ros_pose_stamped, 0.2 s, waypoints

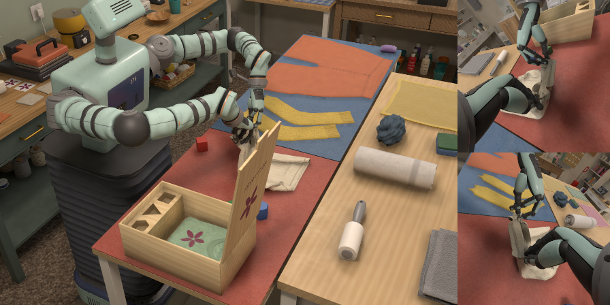R 487 55 133, -30 4 -95, 65 75 -17, 0, tips 12 32 105, 19 42 105, 5 47 104. L 470 170 133, -28 -10 -95, -74 66 15, 0, tips 9 -45 100, 16 -29 99, 3 -54 106. Base. Camera 1076 -1083 1004, -39 71 -58, 89 46 -3
right_pose: {position: {x: 0.4874, y: 0.0553, z: 0.1334}, orientation: {x: -0.355, y: -0.922, z: 0.034, w: 0.148}}
right_gripper: {position: 0.0000}
right_thumb: {thumb_x: 0.0119, thumb_y: 0.0324, thumb_z: 0.1048}
right_index: {index_x: 0.0186, index_y: 0.0416, index_z: 0.1054}
right_middle: {middle_x: 0.0049, middle_y: 0.0475, middle_z: 0.1043}
left_pose: {position: {x: 0.4702, y: 0.1699, z: 0.1330}, orientation: {x: 0.411, y: -0.899, z: -0.012, w: 0.153}}
left_gripper: {position: 0.0000}
left_thumb: {thumb_x: 0.0086, thumb_y: -0.0454, thumb_z: 0.1001}
left_index: {index_x: 0.0161, index_y: -0.0286, index_z: 0.0993}
left_middle: {middle_x: 0.0034, middle_y: -0.0545, middle_z: 0.1058}
base: {forward: 0.0000, left: 0.0000, turn_left: 0.000}

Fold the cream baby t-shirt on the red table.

right_pose: {position: {x: 0.5088, y: 0.0571, z: 0.1384}, orientation: {x: -0.351, y: -0.919, z: 0.051, w: 0.174}}
right_thumb: {thumb_x: 0.0173, thumb_y: 0.0683, thumb_z: 0.0833}
right_index: {index_x: 0.0138, index_y: 0.0167, index_z: 0.0904}
right_middle: {middle_x: 0.0042, middle_y: 0.0380, middle_z: 0.0999}
left_pose: {position: {x: 0.4918, y: 0.1722, z: 0.1374}, orientation: {x: 0.415, y: -0.891, z: -0.024, w: 0.181}}
left_thumb: {thumb_x: 0.0170, thumb_y: -0.0679, thumb_z: 0.0854}
left_index: {index_x: 0.0134, index_y: -0.0173, index_z: 0.0910}
left_middle: {middle_x: 0.0035, middle_y: -0.0402, middle_z: 0.0998}
